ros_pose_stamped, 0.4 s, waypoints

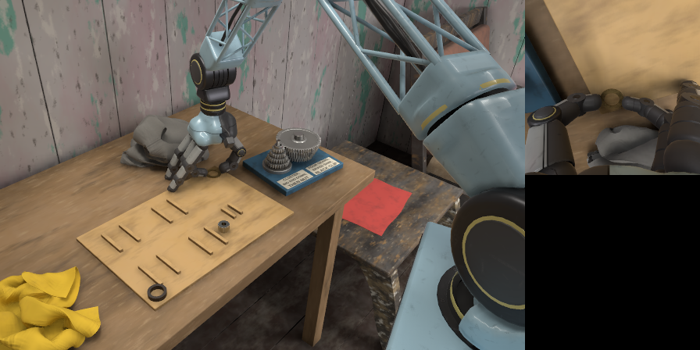R 702 -426 773, 0 2 -100, 62 78 2, 31, tips 0 -29 158, 30 115 165, 0 25 160, -30 105 171. Camera 170 457 1483, 33 -75 -57, -90 -44 5
pose: {position: {x: 0.7019, y: -0.4265, z: 0.7727}, orientation: {x: -0.328, y: -0.944, z: -0.011, w: 0.003}}
gripper: {position: 0.0309}
thumb: {thumb_x: 0.0000, thumb_y: -0.0291, thumb_z: 0.1580}
index: {index_x: 0.0303, index_y: 0.1148, index_z: 0.1654}
middle: {middle_x: 0.0000, middle_y: 0.0251, middle_z: 0.1597}
ring: {ring_x: -0.0303, ring_y: 0.1047, ring_z: 0.1715}

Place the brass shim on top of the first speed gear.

pose: {position: {x: 0.7009, y: -0.4271, z: 0.7896}, orientation: {x: -0.328, y: -0.945, z: -0.001, w: 0.005}}
gripper: {position: 0.0161}
thumb: {thumb_x: 0.0000, thumb_y: -0.0259, thumb_z: 0.1567}
index: {index_x: 0.0303, index_y: 0.1107, index_z: 0.1686}
middle: {middle_x: 0.0000, middle_y: 0.0210, middle_z: 0.1581}
ring: {ring_x: -0.0303, ring_y: 0.1017, ring_z: 0.1730}
